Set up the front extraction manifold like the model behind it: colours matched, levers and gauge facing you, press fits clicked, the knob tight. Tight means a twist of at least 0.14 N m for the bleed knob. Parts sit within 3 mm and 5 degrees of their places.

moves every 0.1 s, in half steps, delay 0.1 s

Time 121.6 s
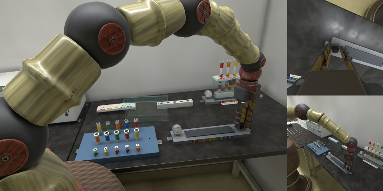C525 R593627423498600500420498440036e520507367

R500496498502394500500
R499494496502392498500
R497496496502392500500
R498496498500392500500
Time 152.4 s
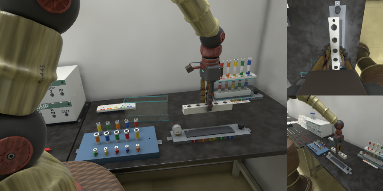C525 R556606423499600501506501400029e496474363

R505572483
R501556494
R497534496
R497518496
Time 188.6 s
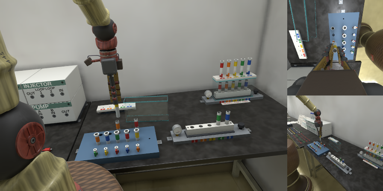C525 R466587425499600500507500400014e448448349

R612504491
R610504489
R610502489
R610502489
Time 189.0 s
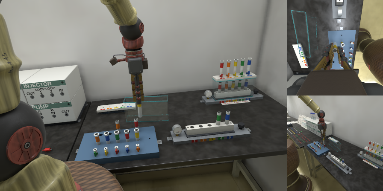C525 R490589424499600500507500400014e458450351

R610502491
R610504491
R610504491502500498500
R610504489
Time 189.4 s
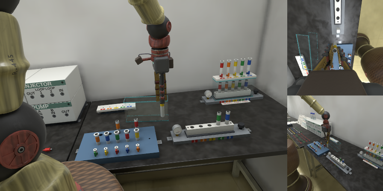C525 R514590423498600500507501400014e470454354

R610502489
R610504489
R610504489
R608504490
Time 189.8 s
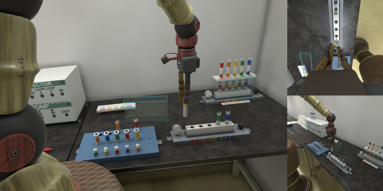C525 R538591421498600501507501400014e482460356

R600506491
R588514491
R562528493
R536538496
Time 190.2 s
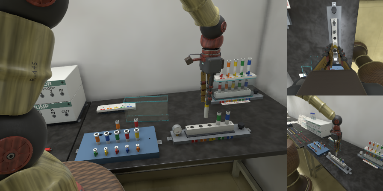C525 R556595420498600501507501400014e493468359

R514536498
R504522497
R497508496502500498500
R497500496
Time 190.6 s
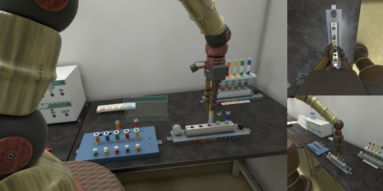C525 R558601420500600501507501400013e495471360

hold
hold
hold
hold
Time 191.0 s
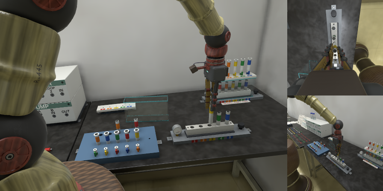C525 R558601420500600501507501400013e495471360

hold
R498498498
R496500501498500500500
R494502501
R496502503
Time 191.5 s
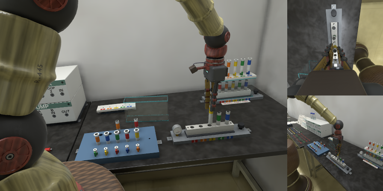C525 R558602421499600500507500400013e495472361

R498500500
R498498498
R497500496
R497504496
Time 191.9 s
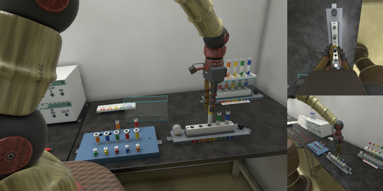C525 R558603421500600500507500400013e496472361

R500506498
R500504498
R500504498
R497504496
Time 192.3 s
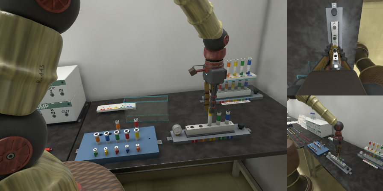C525 R558605421499600500507500400013e496473362

hold
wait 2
R500496498
R500498498
R500504498
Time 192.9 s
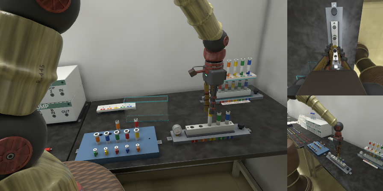C525 R558605421500600500507500400013e496474362

R498512498
R498520498
R500522498
R499518496
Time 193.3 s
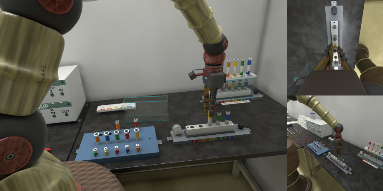C525 R558610421499600500507500400013e498476363

R499510496500500500512
hold
hold
hold
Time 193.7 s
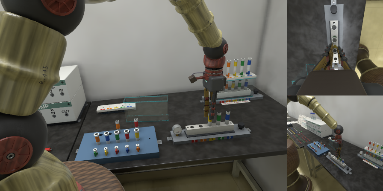C525 R558611421499600500507500400016e498477363

hold
hold
hold
hold
R498482498
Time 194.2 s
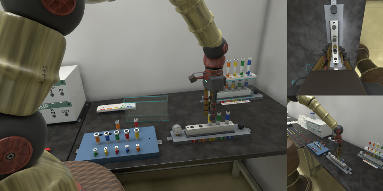C525 R558611421499600500507500400026e498477363

R498464498
R491446497
R481444497
R460458501
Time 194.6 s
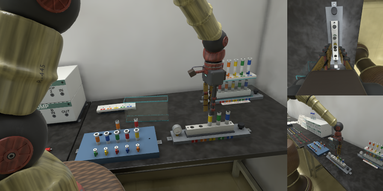C525 R556602421500600500507500400026e494471361

R436478503500500500504
R414494505
R399498505
R393500506
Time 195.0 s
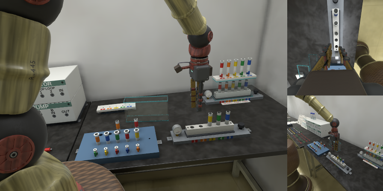C525 R539600422500600500507500400027e485465360

R393500506
R395500506
R395500506
R393500506
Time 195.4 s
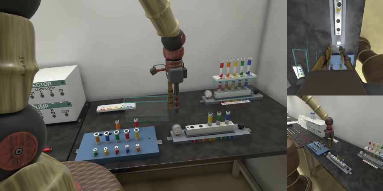C525 R516601424501600500507500400030e473460359

R393500506500502502500
R393500506
R393498506
R393500506
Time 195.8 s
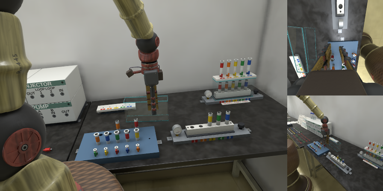C525 R493602426501600500506500400030e462457359

R395500506
R395500506
R397500505
R410500505
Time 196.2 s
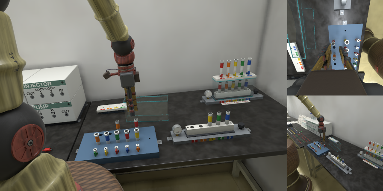C525 R470602427501600500506500400030e452455359

R424500505
R445510501
R465520500
R484522501
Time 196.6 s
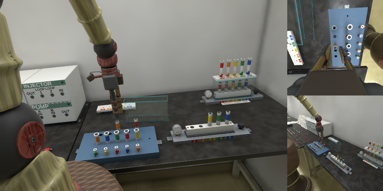C525 R458605428501600500506500400030e446456361

R496516501
R500506498502500502500
hold
hold
